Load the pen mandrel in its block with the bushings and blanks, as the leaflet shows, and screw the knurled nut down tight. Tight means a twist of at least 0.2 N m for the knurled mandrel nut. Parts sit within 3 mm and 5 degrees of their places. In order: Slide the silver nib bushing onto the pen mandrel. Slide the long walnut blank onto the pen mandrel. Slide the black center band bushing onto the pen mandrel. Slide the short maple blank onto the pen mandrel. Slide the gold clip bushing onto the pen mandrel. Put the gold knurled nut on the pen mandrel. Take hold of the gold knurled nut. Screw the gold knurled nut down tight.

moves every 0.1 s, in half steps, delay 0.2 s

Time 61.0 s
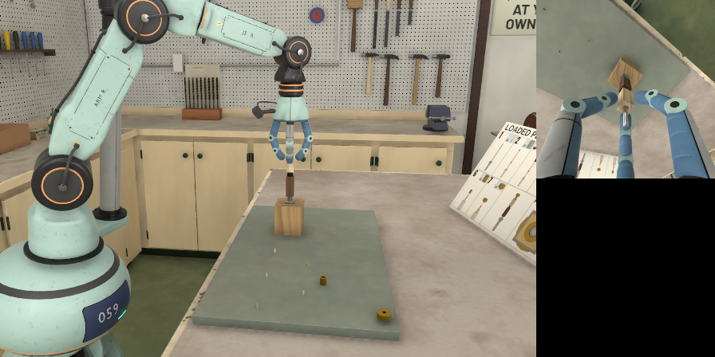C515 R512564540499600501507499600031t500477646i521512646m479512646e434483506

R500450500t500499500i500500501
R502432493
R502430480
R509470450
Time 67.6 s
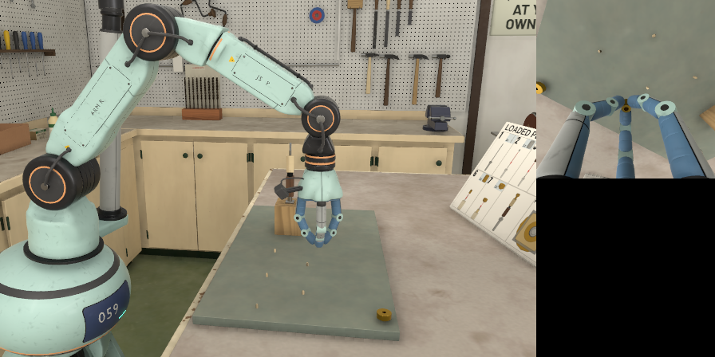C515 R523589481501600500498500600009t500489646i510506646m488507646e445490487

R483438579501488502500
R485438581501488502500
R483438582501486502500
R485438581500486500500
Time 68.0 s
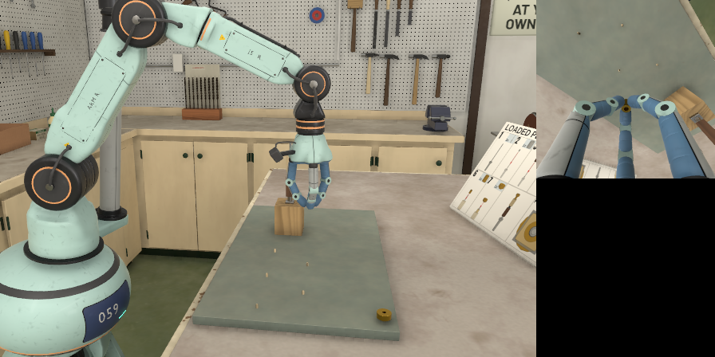C515 R520575499501600500488500599009t500489646i510506646m487507646e438485494

R485436581500486500500
R483438582501486502500
R483438579501488502500
R485440578501488502500
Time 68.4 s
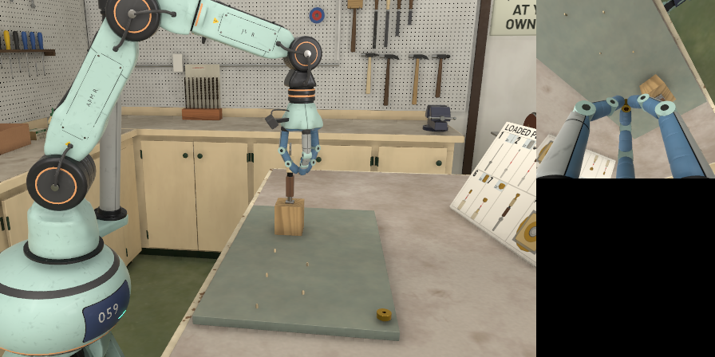C515 R516561517501600499478501597009t500489646i510506646m487507646e433482499

R485442575501486502500t500504498m507496496
R486450567500486500500
R489462554500488500500
R493482539
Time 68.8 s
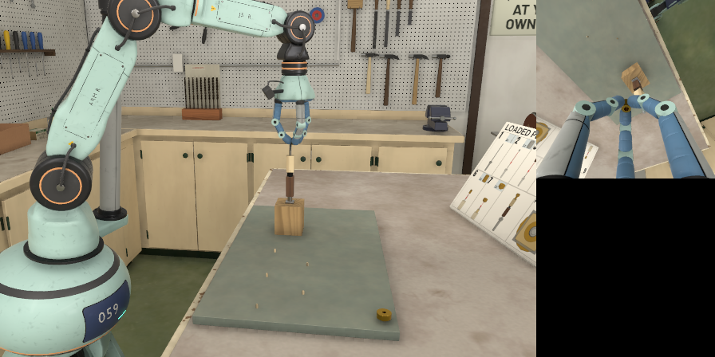C515 R513549533501600499468501595009t500489646i510506646m488507646e432482504

R496500524501498502500
R499508511
hold
R500504500
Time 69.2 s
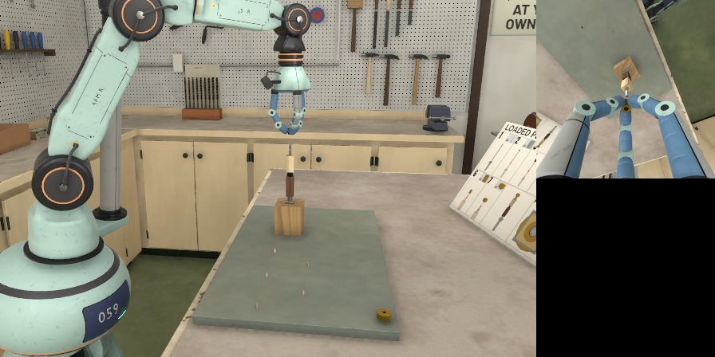C515 R512547539500600499465501594009t500489646i510506646m488507646e432482506

hold
hold
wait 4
R500508500
R498514501
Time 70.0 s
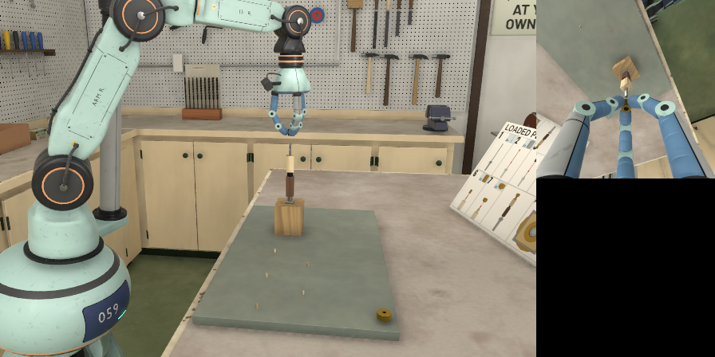C515 R512547539500600499465501594009t500489646i510506646m488507646e432482506

R500518500
R500518500
R500516500
R500510500
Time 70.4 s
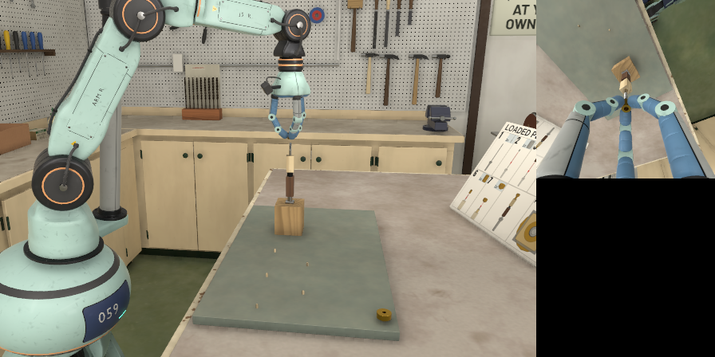C515 R512551539500600499465501594009t500489646i510506646m488507646e432482506

hold
R500502500
hold
hold
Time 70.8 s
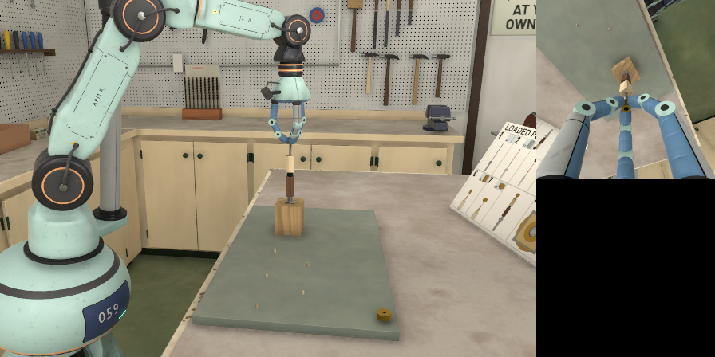C515 R512553539500600499465501594009t500489646i510506646m488507646e433482506

hold
R500508500
R500514500
R500518500
R500516500
R500514500
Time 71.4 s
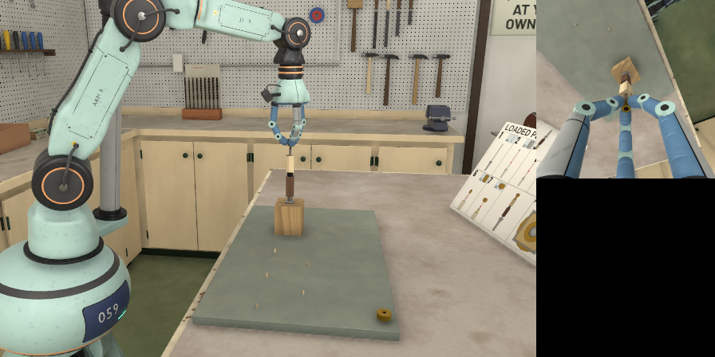C515 R512555539500600499465501594009t500489646i510506646m488507646e433483506

R500510500
R500506500
hold
hold
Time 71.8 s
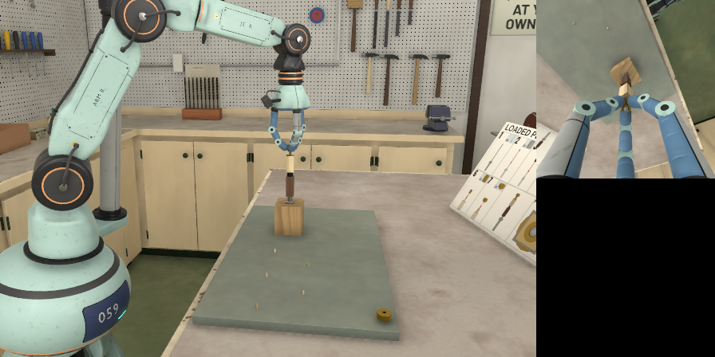C515 R512557539500600499465501594009t500489646i510506646m488507646e433483506

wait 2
R500506500
R500512500
R500510500
hold
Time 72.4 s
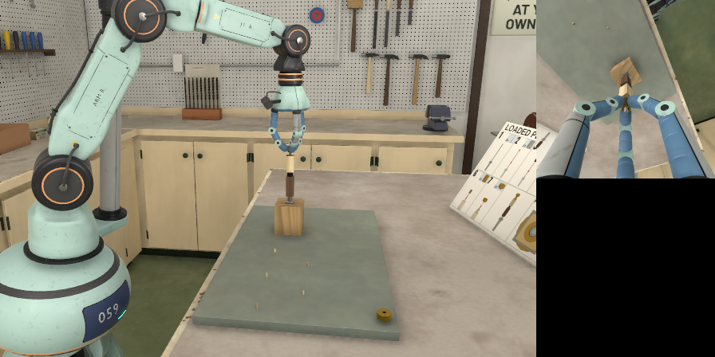C515 R512558539500600499465501594009t500489646i510506646m488507646e433483506

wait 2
Rt500502499i497499499m504498498
Rt500501500i499500500m501500500
Rt500498500i502501500m498501500
Rt500496500i504502500m496502500
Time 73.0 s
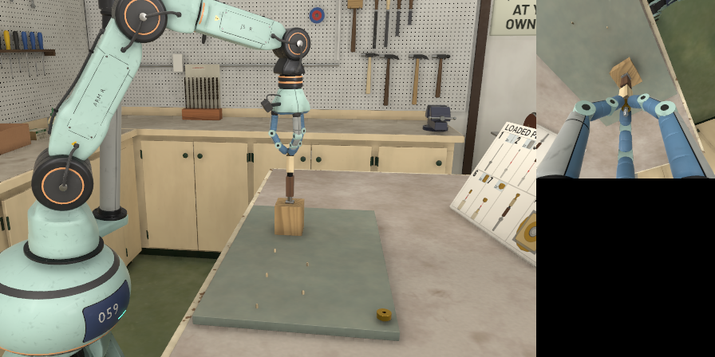C515 R512559539500600499465501594009t500489646i510506646m487507646e433483506

Rt500488500i510505500m491505500
Rt500486500i512506500m489507500
Ri509505500m493504500
Rt500495500
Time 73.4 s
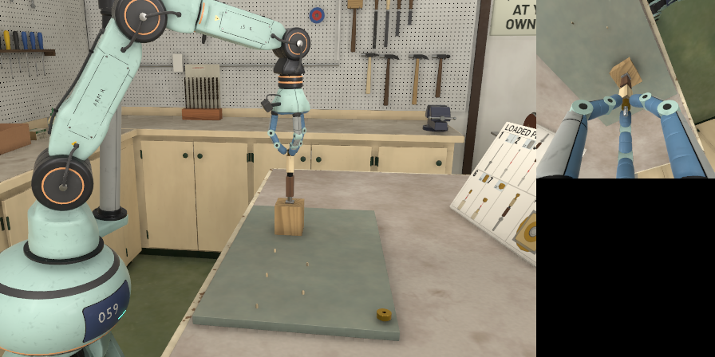C515 R512559539500600499465501594023t500481646i516509646m482510646e433483506

hold
hold
R500486500
R500462500
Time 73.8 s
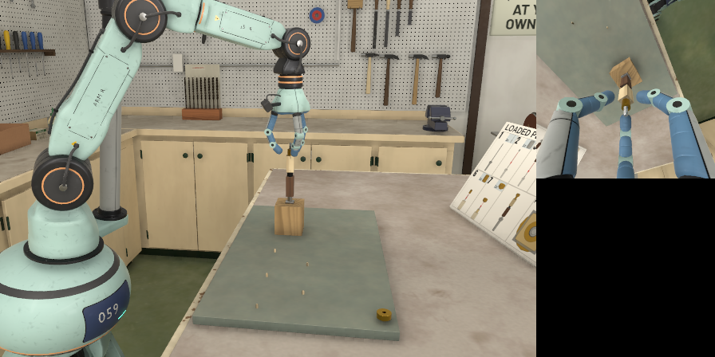C515 R512559539500600499465501594037t500473646i523513646m477513646e433483506

R504452486
R513462464
R523486441
R531516422
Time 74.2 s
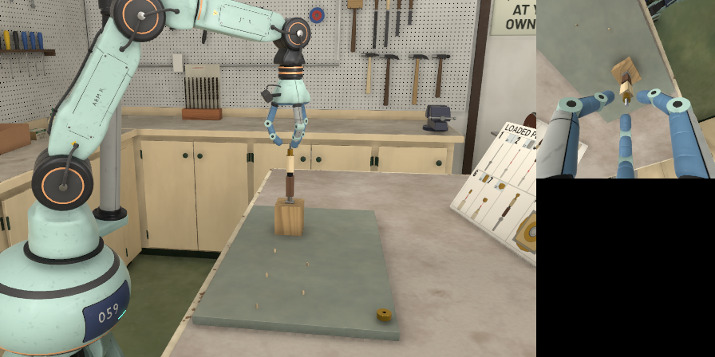C515 R513553538500600499465501594037t500473646i523513646m477513646e433482506

R534536410
R534540407
R535540409
R534540410
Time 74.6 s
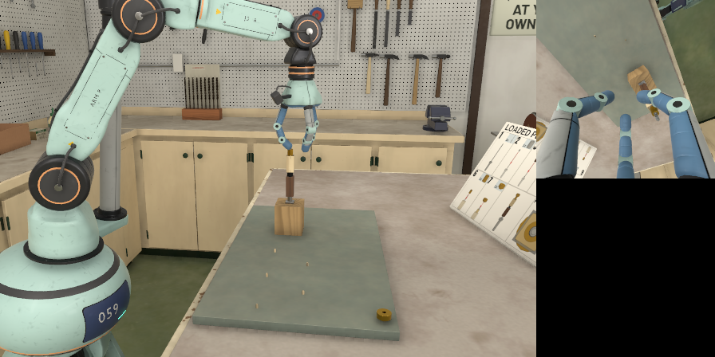C515 R518555522500600500465500594038t500473646i523513646m477513646e435483501

R534540407
R534538407
R535540409
R535540409
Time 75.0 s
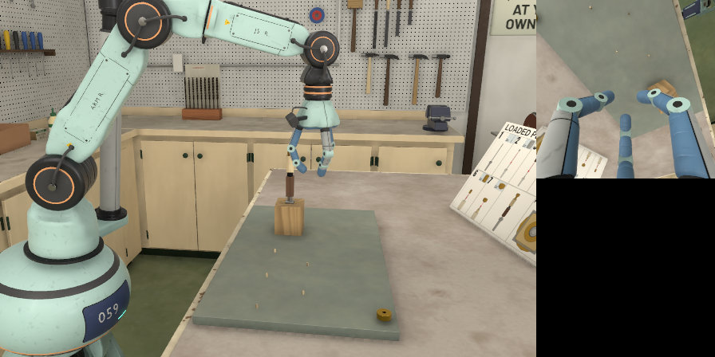C515 R527564499500600500465500594038t500473646i523513646m477513646e443488493

R535538409
R534540407
R534540407
R535540409
